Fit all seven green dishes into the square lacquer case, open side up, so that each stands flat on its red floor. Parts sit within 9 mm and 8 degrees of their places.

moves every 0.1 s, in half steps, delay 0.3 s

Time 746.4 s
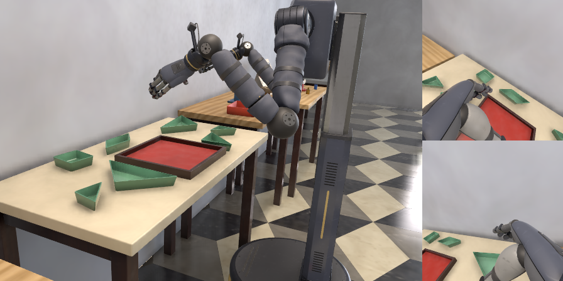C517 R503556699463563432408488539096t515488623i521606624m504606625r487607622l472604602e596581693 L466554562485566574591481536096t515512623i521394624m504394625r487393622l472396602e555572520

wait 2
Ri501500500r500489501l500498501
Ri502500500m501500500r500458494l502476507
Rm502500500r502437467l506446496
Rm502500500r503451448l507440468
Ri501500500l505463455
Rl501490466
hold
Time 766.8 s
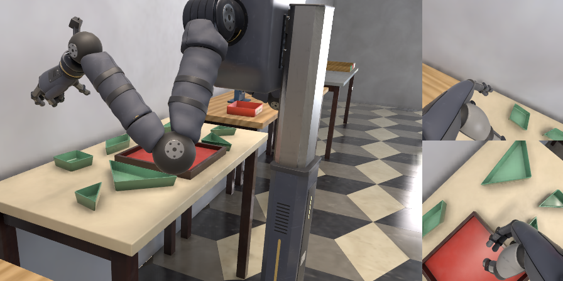C517 R482590620460565436509573568020t515529625i524565625m506564625r490540566l479539560e572571621 L401554500499566575597481518096t515512623i523394624m506394625r490460566l479461560e481572442

R534524507502528476500e520464538
R536518511505530477500e516464539
R537514510505530479500e513470531
R539510509507528478500e511474526
R542510511510528480500e510474522
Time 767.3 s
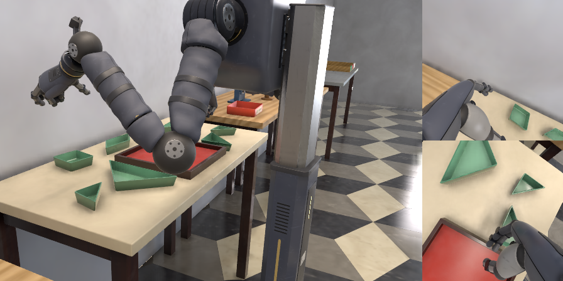C517 R491597622459576449543565562020t515529625i524565625m506564625r490540566l479539560e578562631 L401554500499566575597481518096t515512623i523394624m506394625r490460566l479461560e481572442

R543512513510530480500e510484511
R545514514510530481500
R545516514513530483500
R543518514513528483500
R538520512512524485500
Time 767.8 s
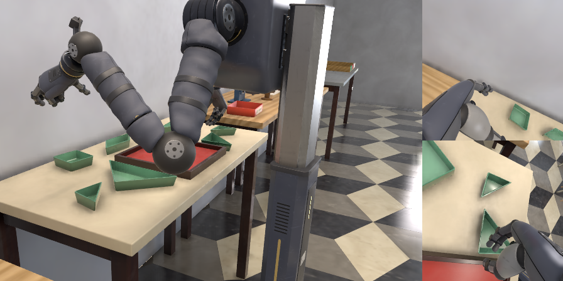C517 R502600626462586466568551553020t515529625i524565625m506564625r490540566l479539560e581557635 L401554500499566575597481518096t515512623i523394624m506394625r490460566l479461560e481572442

R531526510511520488500
R524528508509514490500
R515518505
R504506501502502499500
hold
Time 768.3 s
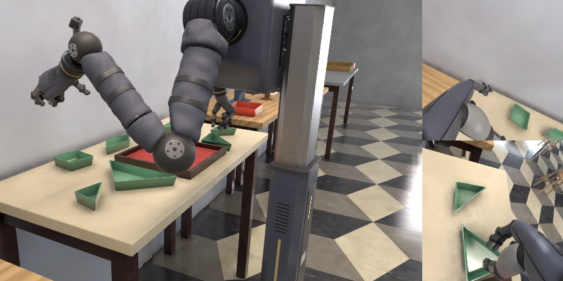C517 R512607630468593484584536541020t515529625i524565625m506564625r490540566l479539560e584558632 L401554500499566575597481518096t515512623i523394624m506394625r490460566l479461560e481572442

hold
R510520499500502500500
R522542496
R518548498
R506544500
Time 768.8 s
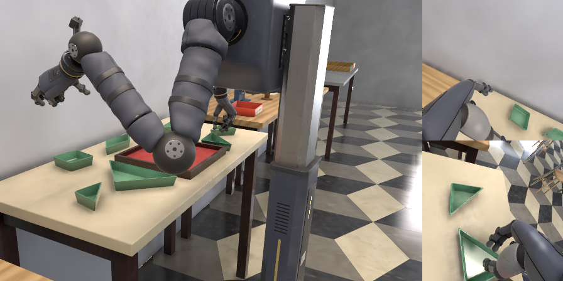C517 R513609630468594485584535540020t515529625i524565625m506564625r490540566l479539560e586558631 L401554500499566575597481518096t515512623i523394624m506394625r490460566l479461560e481572442

R499536498
R500524500
R500512500
hold
hold
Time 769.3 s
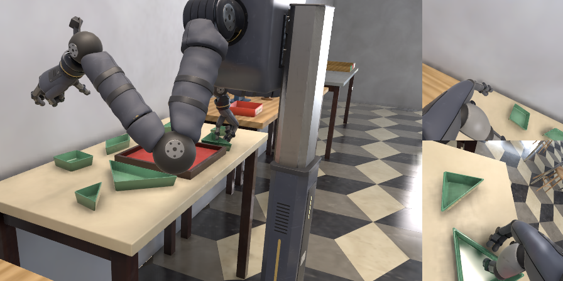C517 R516620630468594485584535540020t515529625i524565625m506564625r490540566l479539560e588559628 L401554500499566575597481518096t515512623i523394624m506394625r490460566l479461560e481572442

hold
Rt500505500i500496500m500496500 L498504505497506499500t500496501i500507501m500504500
Rt500506500i500495500m500495500 L496508512497514497500t500488501i500515501m500512500
Ri500495500m500495500 L494512519495522498500i500514500m500512500
Rt500505500i500495500m500494500 L493516524492526496500t500487500i501511500m500512500
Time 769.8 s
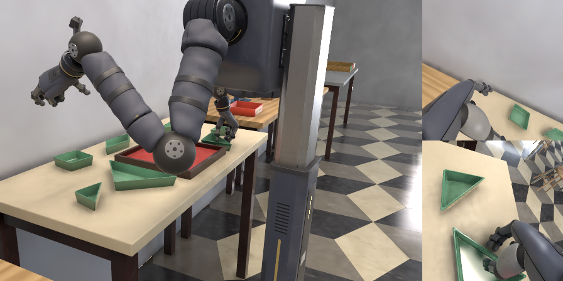C517 R516621629468594485584535540018t515530625i524564625m506563626r490540566l479539560e588560628 L401555501500567575597481517096t515511623i523397625m506395625r490460566l479461560e480572442

Rt500505500i500495500m500495500 L492518526490530497500t500488500i501512500m500512500
Rt500505500i500495500m500494500 L492520530490534497500t500487500i500513500m500512500
Rt500505500i500494500m500495500 L492520532490534497500t500487500i500512500m500512500
Rt500502499i500497500m500498499 L492520532490534497500t500489500i500512500m500512500
Rt501509496i499497498m500496497r500500499l500500499 L492520532489534498500t500490500i500512500m500512500
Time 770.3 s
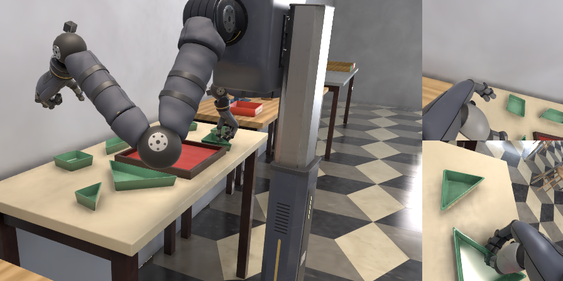C517 R516620629468594485584535540002t515538625i524556626m506555626r490540566l479539560e588560628 L400559507521571567597478492058t515491624i524420625m506416625r490460566l479461560e471567440

R500500500t501516494i498496497m500494496r500500497l500500497 L492522532489536500500t500491500i500505500m500512500
R500490500t502519493i498493497m499492496 L492522532489536500500t500490500i500504500m500505500
R500478500m499492496r500500497l501500497e498492511 L492520532489534500500t500497500m500505500
R500460500i498492497r500500497e497488516 L492520532490534501500t500496500
R500444500r500500497l501501498e497486516 L493520534489534504500t500498499i500502499m500503499
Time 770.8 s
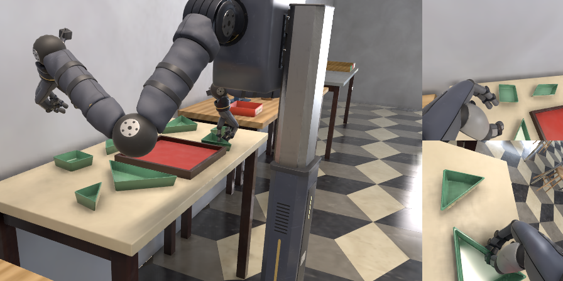C517 R516619629468594485585535540000t515540624i524555625m506554625r490540563l479539557e588559628 L399566516544577545588473460024t515473624i524434626m506433625r490460566l479461560e457562442

R497434499500494500500r500500497l500500498 L495520534489534504500t500492498i499505499m500504498r500500498l500500498
R496432495500486500500 L495520534491534503500t500499500i500501500m500501500r500500499l501500500
R495448491500476500500r500501497l500500498 L495522534491534505500t500496500i500502500m500502500r500500499l500500499
R491470486500466500500 L495522534491534505500t500503501i500498501m501498501r500500501l500500501
R488486485500462500500 L495520534491534505500
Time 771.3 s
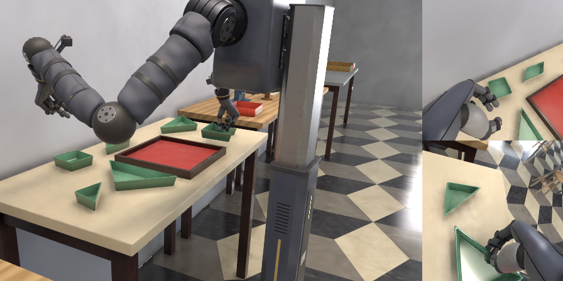C517 R515603629469594483581535546000t516540624i523554625m506553625r490540559l479539554e587556633 L397572525553582521571470436016t515469624i524438625m506437625r490460565l479461559e445558451

R487494488500462500500t501517493r499501499l500501499 L495520535492536507500i500498500
R489498487498462501500 L497522535490536508500m500499500
R490498484498462501500 L497522533492534507500
R490498484500462500500t500517493r500501499l500501499 L497520533493534509500
R488498485500462500500 L499520532493534509500
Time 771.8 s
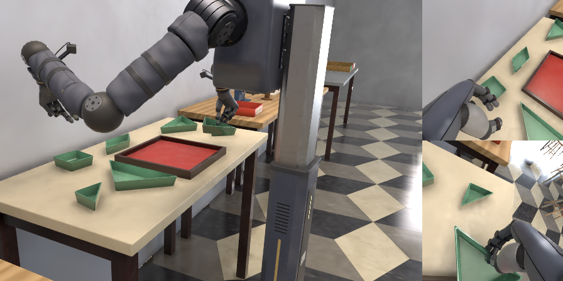C517 R513601625477594474562535570000t516540624i523554625m506553625r490541557l478541552e585553637 L396578533552586497550467420019t515471624i524436625m507436625r490460566l479461560e437555463

R488500485501462502500 L499520532494534508500
R488500485500462500500 L497522533495534510500
R488498485500462500500 L499522532495536510500
R488498483498462501500e492488513 L499520532495536510500
R488498483498462501500 L499520532496534512500
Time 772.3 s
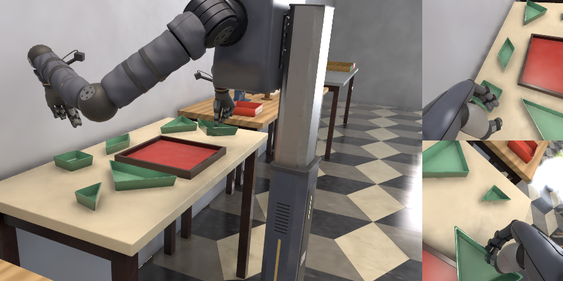C517 R510601620488594468533535588000t515540624i523554625m506553625r490542556l478542551e583551640 L395584541540588476524465409020t515471624i524436625m507436625r490460566l479461560e432552475

R490498484500462500500 L499522532498534511500
R490498484501462502500 L500522532500534511500
R488498483501462502500 L500522530498534511500
R488498483500462500500 L500520530498536511500
R488500483498462501500 L500520532500536511500
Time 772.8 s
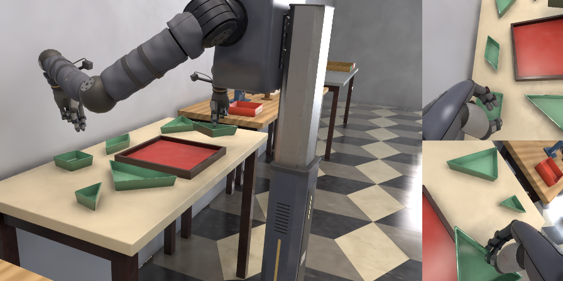C517 R507601616501594465499535594000t515540624i523554625m506553625r490542556l478542551e581549642 L394590550520590462496462407020t515471624i524436625m507436625r490460566l479461560e430549486

R488500483498464501500 L498522530501534510500
R490498482500464500500 L499522528501534510500
R490498482500462500500 L500522530502536512500
R488498483500462500500 L499524528504534511500
R490500482500462500500 L500530525503532509500
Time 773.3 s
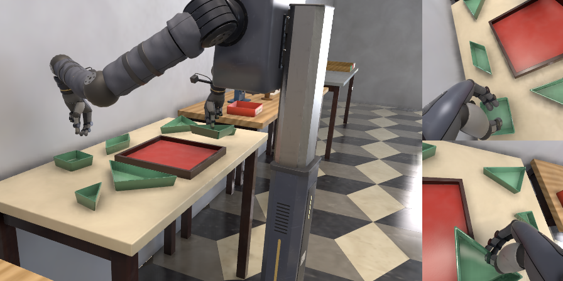C517 R505601611513594468466535587000t515540624i523554625m506553625r490542556l478542551e578548643 L393596558497591459469460414020t515471624i524436625m507436625r490460566l479461560e430547495

R488498483498462501500 L499532522503528509500
R490498482498462501500 L500534517505520507500
R490498482500462500500 L501534510503514503500
R489498481500462500500 L501522504
R489498481500462500500e484496508
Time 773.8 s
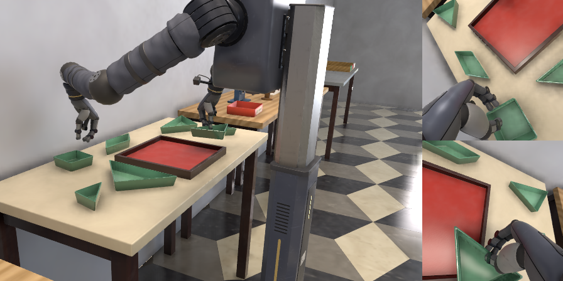C517 R502601607524594474436535568000t515540624i523554625m506553625r490542556l478542551e575548645 L392605565478591465450459424020t515471624i524436625m507436625r490460566l479461560e431548501

R489500481500462500500
R490500482500462500500
R490498482498462501500t499517493i499493497r500501499
R489498481498464501500
R489498481500464500500
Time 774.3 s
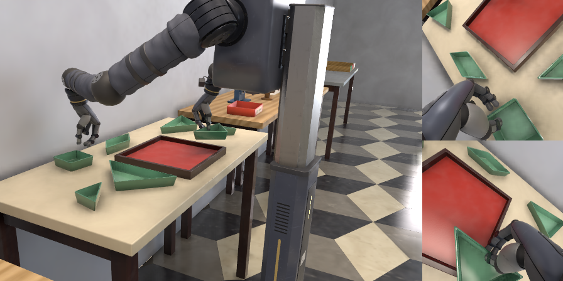C517 R499601602532594486414535537000t515540624i523554625m506553625r490542556l478542551e571548646 L392608566476591466448459425020t515471624i524436625m507436625r490460566l479461560e432548502

R490498482500462500500
R491498482500462500500
R491498482500462500500
R491500480500462500500
R490502482500462500500
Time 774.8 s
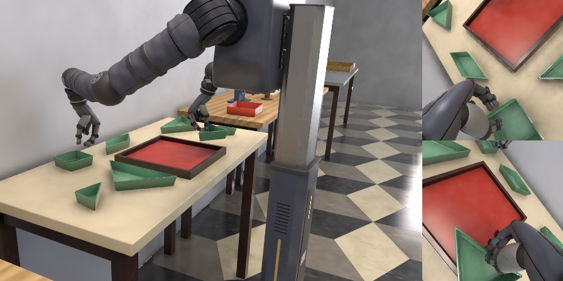C517 R496601598535594497407535508000t515540624i523554625m506553625r490543556l478542551e566549646 L392607566477591466448459425020t515471624i524436625m507436625r490460566l479461560e432548502

R491504482500464500500
R492506484498468501500
R495514487498476501500
R495518493500484500500
R499514496
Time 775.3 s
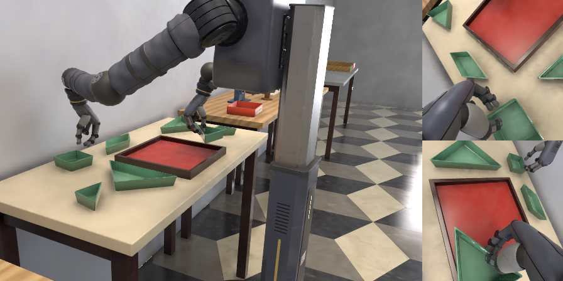C517 R494602593534594509410535475000t515540624i523554625m506553625r490543556l478542551e561550646 L392607566477591466448459425020t515471624i524436625m507436625r490460566l479461560e432548501

R499504498500498500500
hold
hold
R501508497504496501500 L501520504498502501500
R502518495507494502500 L504542505
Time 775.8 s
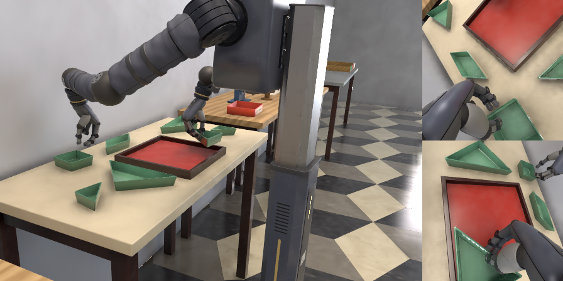C517 R493605592533594512412535468000t515540624i523554625m506553625r490543556l478542551e560551646 L392607566477591466448459425020t515471624i524436625m507436625r490460566l479461560e432548502

R503524497 L503548503
R502526499 L501544502
R500524500 L500534500
R500522500 L502524499
R500522500 L500512500
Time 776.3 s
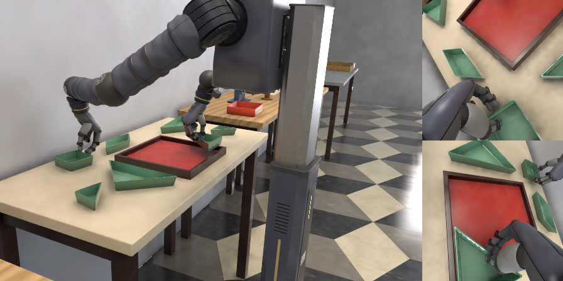C517 R494611592532594515412535467000t515539624i523554625m506553625r490543556l478542551e561553644 L392618566476591465447458426020t515471624i524436625m507436625r490460566l479461560e434550505

R499520498
R499514498 L500500500
R502508499
R500504500
hold
